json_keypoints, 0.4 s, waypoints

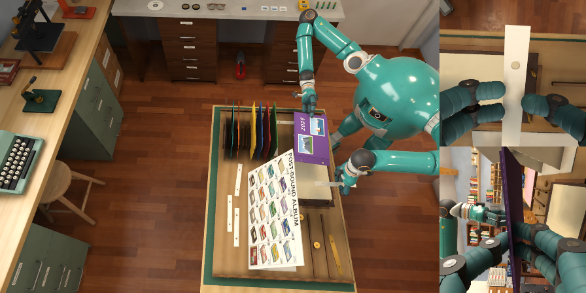R 454 -151 964, 62 78 -1, 10 -10 -99, 0, tips 0 -8 145, 12 7 146, -12 7 146. L 590 164 957, -5 4 -100, 61 79 0, 14, tips 0 16 130, 12 -14 131, -12 -15 131. Base. Camera 1218 206 2002, -27 -39 -88, -82 57 0
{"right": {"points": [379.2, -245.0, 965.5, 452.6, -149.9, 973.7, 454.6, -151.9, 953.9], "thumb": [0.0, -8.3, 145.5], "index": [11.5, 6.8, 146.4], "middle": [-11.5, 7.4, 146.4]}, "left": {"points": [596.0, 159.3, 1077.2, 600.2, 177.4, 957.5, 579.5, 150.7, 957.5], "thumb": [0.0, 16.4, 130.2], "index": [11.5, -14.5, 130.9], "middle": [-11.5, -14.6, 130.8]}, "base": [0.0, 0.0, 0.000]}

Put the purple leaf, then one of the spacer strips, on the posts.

{"right": {"points": [393.9, -195.2, 933.5, 468.8, -101.3, 942.3, 468.8, -101.6, 921.8], "thumb": [0.0, 17.1, 130.1], "index": [11.5, -13.5, 135.3], "middle": [-11.5, -11.6, 136.6]}, "left": {"points": [595.5, 159.7, 1077.5, 595.7, 172.5, 957.7, 583.4, 156.8, 957.7], "thumb": [0.0, 13.2, 128.6], "index": [11.5, -10.8, 128.9], "middle": [-11.5, -12.8, 129.8]}, "base": [-0.3, -0.2, 0.000]}
